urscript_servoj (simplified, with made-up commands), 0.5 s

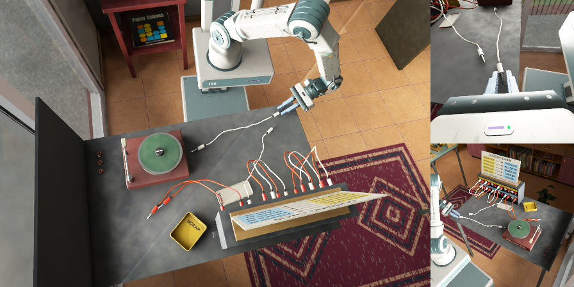R joints -38 44 25 115 -52 85 171, 358 209 16, 25 -80 -55, -95 -30 0, 18. Torso joints 393. Camera 882 -194 1020, -37 9 -93, 12 99 5
servoj([-0.6575, 0.7678, 0.4397, 1.9996, -0.9039, 1.4868, 2.9924])
rq_move(214)
set_torso([0.393])

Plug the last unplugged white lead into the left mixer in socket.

servoj([-0.6221, 0.6815, 0.4577, 2.0300, -0.8844, 1.4740, 2.9346])
